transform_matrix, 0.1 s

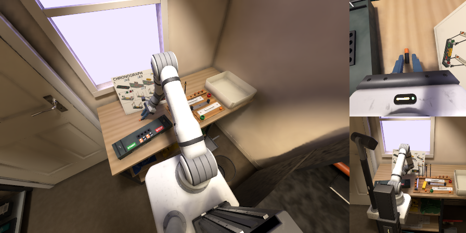R 591 137 38, -6 70 -71, 100 8 0, 23. Base. Head -23 54. Camera -9 121 776, 54 -23 -81, -39 -92 0
matrix: -0.054 0.997 -0.056 0.591 0.709 0.078 0.701 0.137 0.703 -0.002 -0.711 0.038; gripper: 0.023
base: 0.000 0.000 0.000
head: -0.400 0.939

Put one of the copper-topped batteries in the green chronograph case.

matrix: -0.049 0.997 -0.061 0.588 0.707 0.078 0.703 0.142 0.706 -0.009 -0.709 0.023
